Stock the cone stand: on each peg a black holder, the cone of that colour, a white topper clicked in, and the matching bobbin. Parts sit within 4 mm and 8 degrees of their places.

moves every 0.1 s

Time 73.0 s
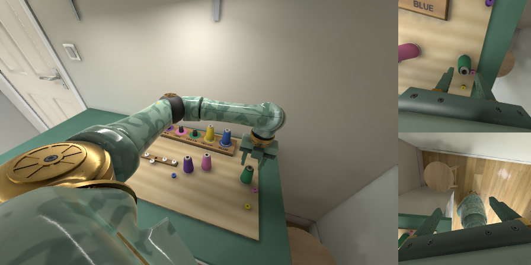C539 R609582220499600500502500400110e607537148 L547609334500600501593500463049e476554348 E548539

L500508500
L499516500
L499519500
L500518500
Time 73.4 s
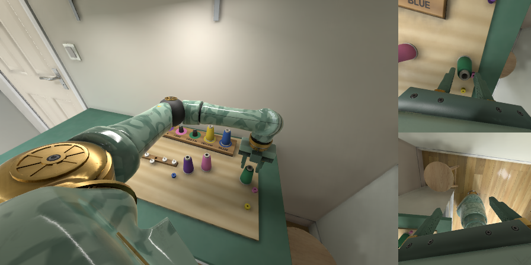C539 R609582220499600500502500400110e607537148 L547614334500600501593500463043e476557347 E548539

L500511499
hold
L499499500500500500500
hold
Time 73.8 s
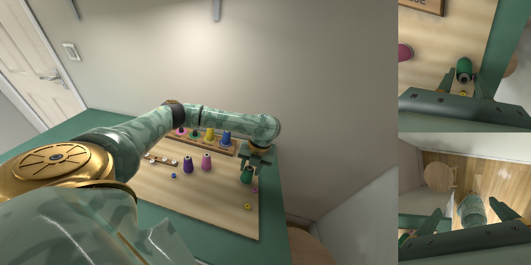C539 R609582220499600500502500400110e607537148 L547617334500600501593500462043e476558347 E548539

hold
hold
L500500500500500500460
L500500500500500500460
L500500499500500500460
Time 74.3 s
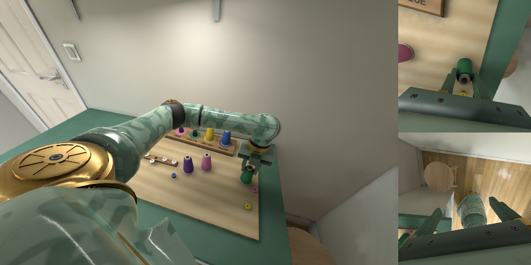C539 R609582220499600500502500400110e607537148 L547617334500600501593500462035e476558347 E548539

hold
L500496499
L499489500
L497478503
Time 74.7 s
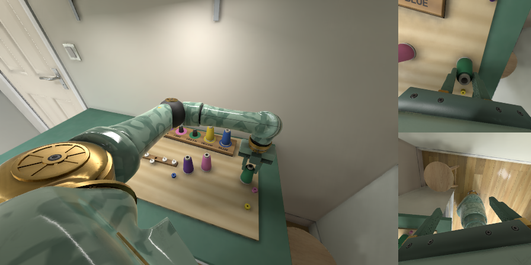C539 R609582220499600500502500400110e607537148 L546614334500600501593500462035e476557347 E548539

L494465507
L488458514
L480459523
L474465530
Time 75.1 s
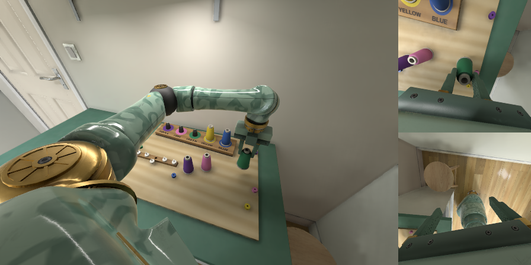C539 R609582220499600500502500400110e607537148 L542599340500600501593500463035e470548350 E548539

L470471536
L468478539
L467483541
L466487542
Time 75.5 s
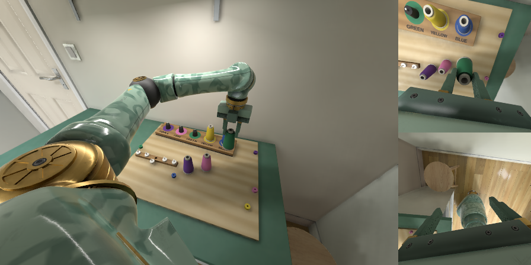C539 R609582220499600500502500400110e607537148 L526589359500600500593500463035e457542351 E548539

L465490542
L465493541
L465495542
L465497542
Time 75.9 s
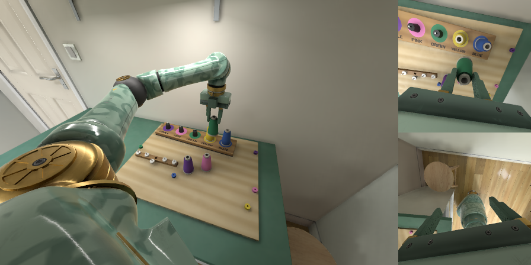C539 R609582220499600500502500400110e607537148 L511586377500600500593500463035e447541351 E548539

L465499542
L466502542
L466507542
L471517536
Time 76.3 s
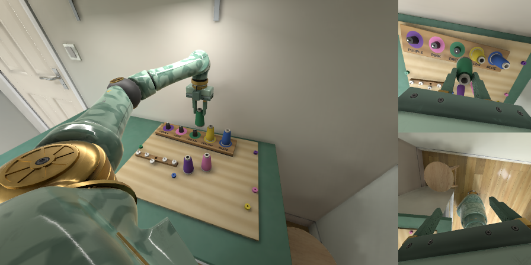C539 R609582220500600500502500400110e607537148 L498587394499600500593501463035e442543350 E548539

L478528527
L487530516
L495524506
L499514501
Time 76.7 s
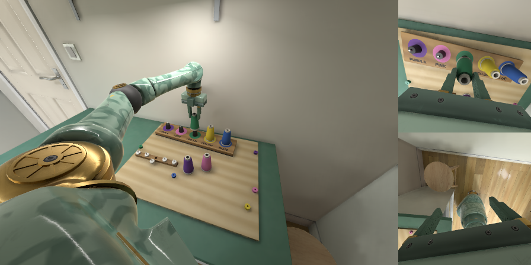C539 R609582220499600500502500400110e607537148 L491599402499600501593501462035e442547350 E548539

L500505499
hold
hold
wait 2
L500501500
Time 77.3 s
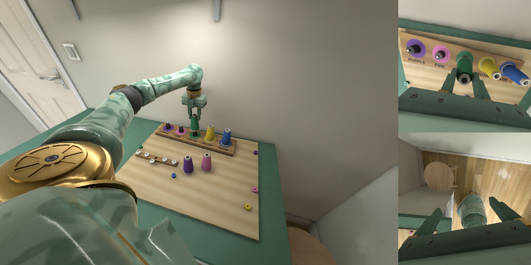C539 R609582220500600500502500400110e607537148 L491600402499600501593501463035e442547350 E548539

L501503500
L501507500
L500510500
L500514500
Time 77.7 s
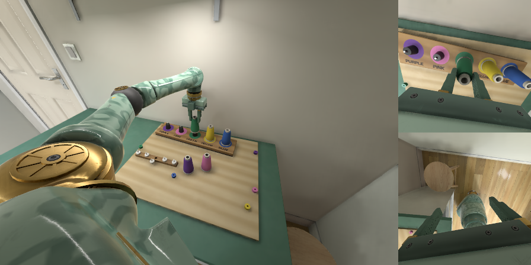C539 R609582220499600500502500400110e607537148 L492604402499600501593501462035e442549350 E548539

L500517500
L500516500
L500514499
L499509499
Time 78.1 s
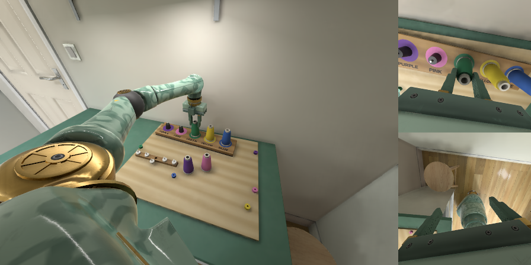C539 R609582220499600500502500400110e607537148 L492611402499600501593501462035e443551349 E548539

L499505499
hold
L500500500
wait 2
L500500500500500500514
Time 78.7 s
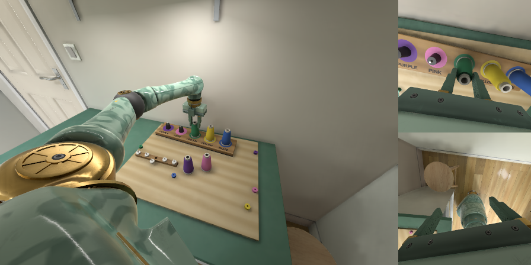C539 R609582220499600500502500400110e607537148 L492611402499600501593501462035e443552349 E548539

hold
hold
hold
L499498499
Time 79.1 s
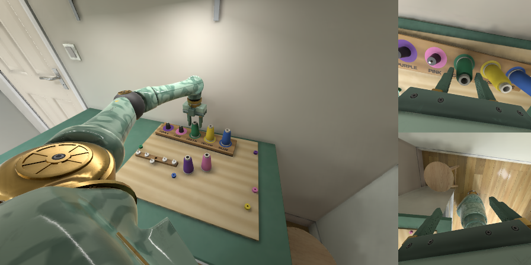C539 R609582220499600500502500400110e607537148 L492611402499600501593501462049e443552349 E548539

L499493499
L500485499
L501474495
L503467489
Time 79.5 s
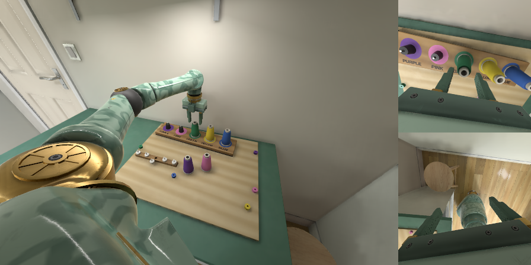C539 R609582220499600500502500400110e607537148 L492603400499600501593501463049e442550349 E548539

L507474474
L510487460
L512496453
L513499451
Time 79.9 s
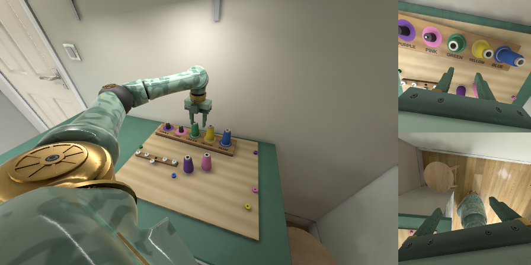C539 R609582220499600500502500400110e607537148 L497598383499600502593501463049e435547348 E548539

L513501451
L512502451
L512504451
L512507452
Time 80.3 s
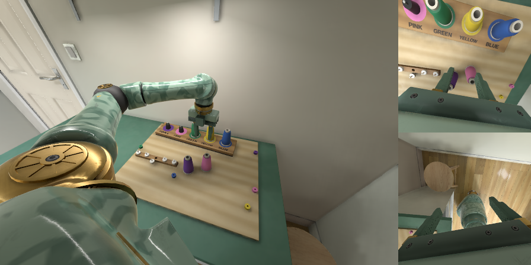C539 R609582220499600500502500400110e607537148 L502599362499600502593501463049e432546347 E548539

L512514457
L510520464
L506521478
L502517492
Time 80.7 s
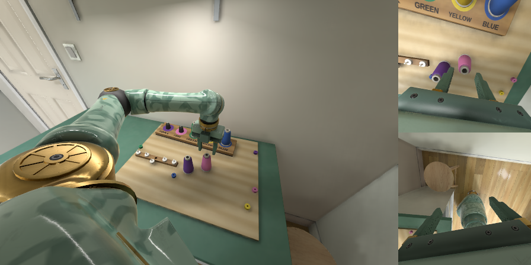C539 R609582220499600500502500400110e607537148 L506607350500600501593501463049e434549348 E548539

L500509498
hold
hold
hold
L499508500500500500494
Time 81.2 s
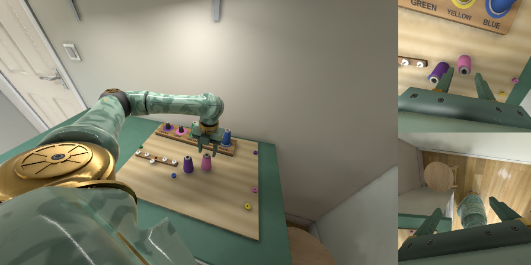C539 R609582220500600500502500400110e607537148 L506608350500600501593500462049e434550348 E548539

L499517500
L499520499
L500518500
L500511500
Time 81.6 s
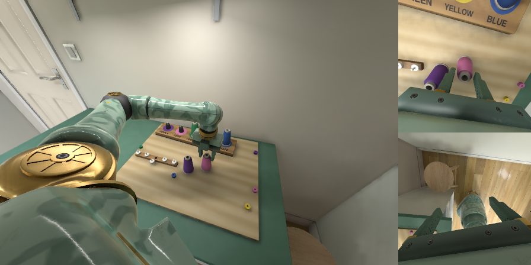C539 R609582220499600500502500400110e607537148 L505616350499600500593501462043e435553347 E548539

hold
hold
hold
L499499500500500500460
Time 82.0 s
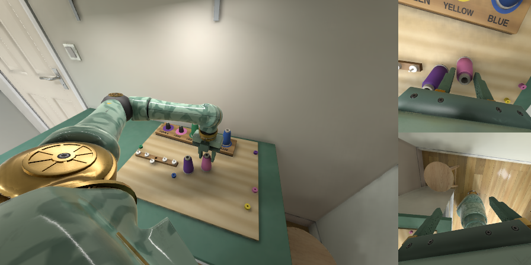C539 R609582220500600500502500400110e607537148 L505617350500600501593501462043e435553347 E548539

L500500500500500500460
L500500499500500500466
hold
L500496500
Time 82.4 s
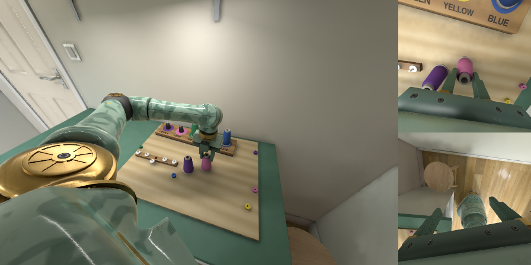C539 R609582220499600500502500400110e607537148 L505617349499600501593501462034e435553347 E548539

L500490500
L497479504
L493467511
L488464520
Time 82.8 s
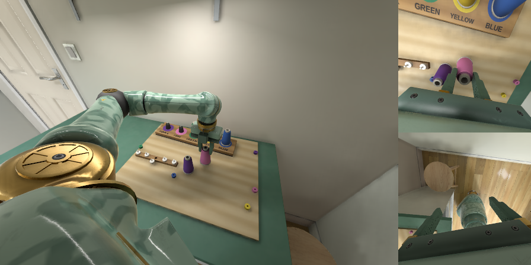C539 R609582220499600500502500400110e607537148 L503607353500600501593500462034e433550347 E548539

L482468530
L478475538
L476482542
L475487543
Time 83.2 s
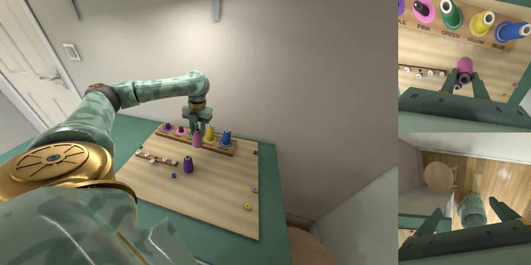C539 R609582220499600500502500400110e607537148 L494597370500600500593500463034e427545346 E548539

L474491544
L474494545
L474496544
L474499544
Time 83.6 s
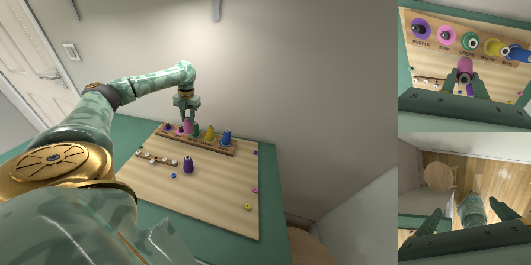C539 R609582220500600500502500400110e607537148 L483594389499600500593501463034e426545345 E548539

L475500545
L476503544
L477506541
L482511530
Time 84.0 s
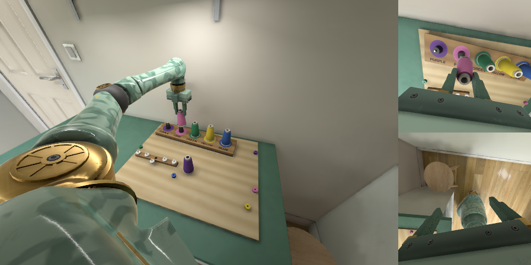C539 R609582220500600500502500400110e607537148 L472596407499600500593501463034e432546347 E548539

L491514515
L498511505
hold
hold
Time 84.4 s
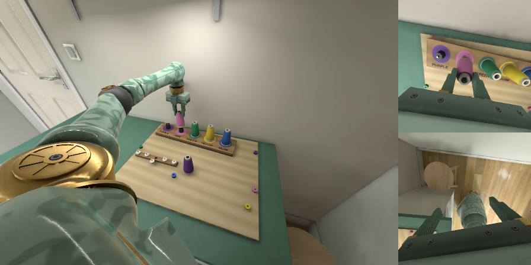C539 R609582220500600500502500400110e607537148 L471600410498600501593502463034e435548348 E548539

L500500499
hold
hold
hold
L500501500
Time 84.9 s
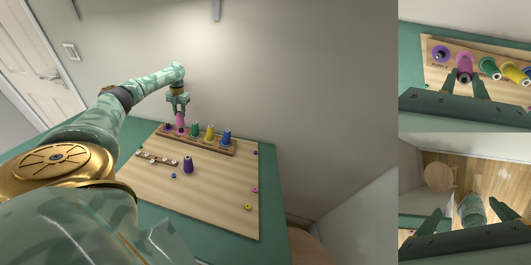C539 R609582220500600500502500400110e607537148 L471600410498600501593502463034e435548348 E548539

L500503500
L500506500
L500509500
L500514500
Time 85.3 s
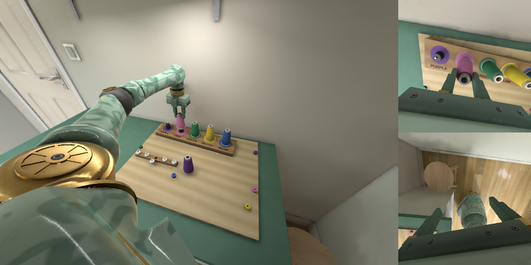C539 R609582220499600500502500400110e607537148 L471604410498600501593502463034e435549348 E548539

L499517500
L500517499
L500514499
L500509500
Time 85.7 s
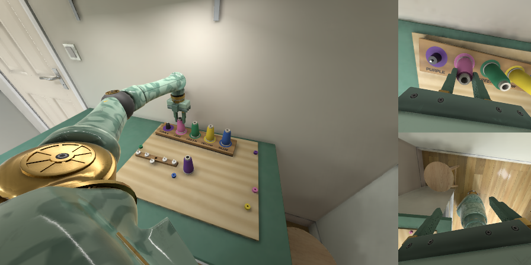C539 R609582220499600500502500400110e607537148 L471611410498600501593502462034e435551348 E548539

L499504500
L500501500
hold
hold
L499501499500500500515
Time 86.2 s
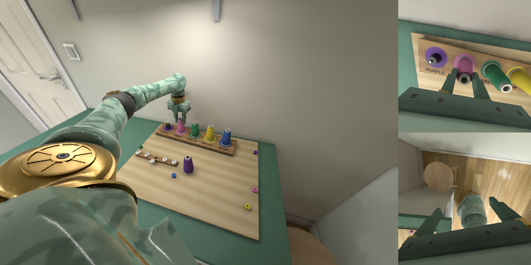C539 R609582220500600500502500400110e607537148 L471611410498600501593502462034e436552348 E548539

hold
L500500500
L500499500
L500498500
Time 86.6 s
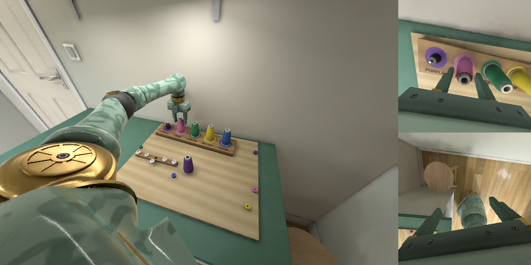C539 R609582220499600500502500400110e607537148 L471611410498600501593502462049e435552348 E548539

L500492500
L500485499
L501476494
L502472486
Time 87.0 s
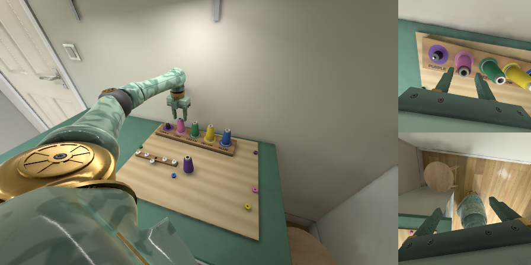C539 R609582220499600500502500400110e607537148 L472604408498600501593502463049e434549347 E548539

L506480473
L508492460
L510498453
L510500451
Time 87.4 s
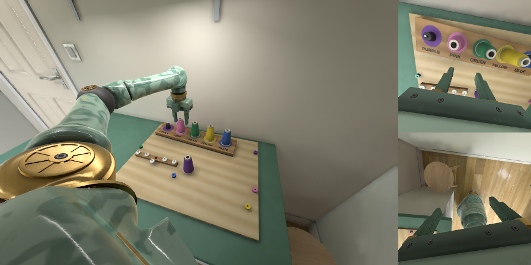C539 R609582220499600500502500400110e607537148 L476600391498600502593502462049e423546344 E548539

L510500452
L510501452
L511502452
L511502452
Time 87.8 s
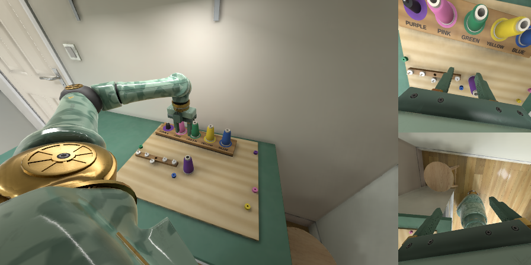C539 R609582220499600500502500400110e607537148 L480601370499600502593502462049e416544340 E548539

L510503452
L510505452
L510509455
L509513460
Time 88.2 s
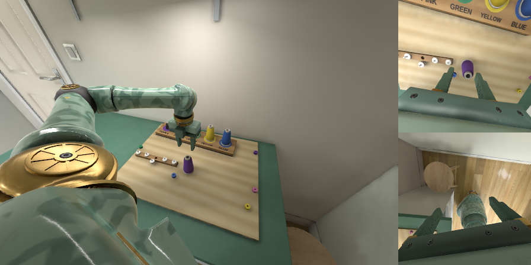C539 R609582220499600500502500400110e607537148 L484603351499600501593502462049e414544339 E548539

L506515475499500499500
L502514490
L500509498
L500503500
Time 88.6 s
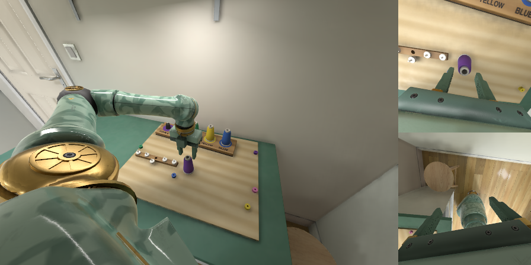C539 R609582220500600500502500400110e607537148 L486608346500600501593500462049e415545339 E548539

hold
hold
L499508500500500500494
L499517500
L500520499
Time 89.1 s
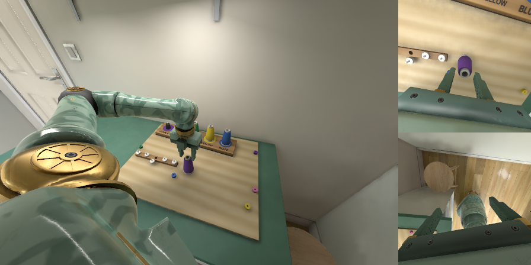C539 R609582220500600500502500400110e607537148 L485612346500600501593500462043e415546339 E548539

L500518499
L500511500
hold
L500499500501500500500
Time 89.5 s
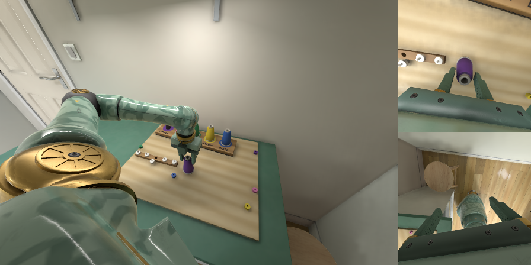C539 R609582220499600500502500400110e607537148 L485617346500600500593500462043e416547340 E548539

hold
hold
hold
L500500499500500500460
L500500499500500500460
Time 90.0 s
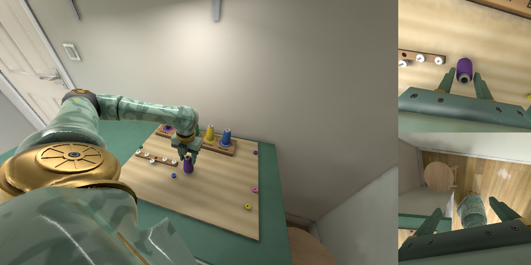C539 R609582220500600500502500400110e607537148 L486617346500600501593501462042e416547340 E548539

L499500500500500500460
L499500500500500500490
L500496500500500500490
L500489500500500500490
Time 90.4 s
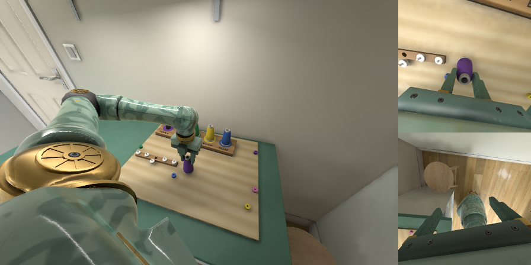C539 R609582220499600500502500400110e607537148 L485616346500600501593501462036e416547340 E548539

L498479505
L494469512
L489465521
L484469532
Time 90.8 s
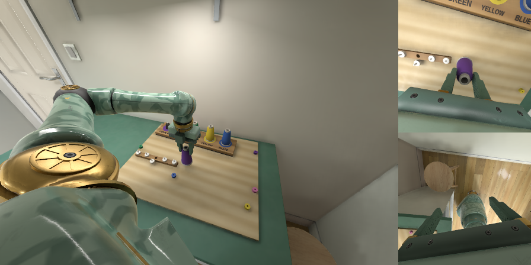C539 R609582220499600500502500400110e607537148 L483605352500600501593501462036e413543338 E548539

L481476539
L479482543500500500500
L478487544
L478490545
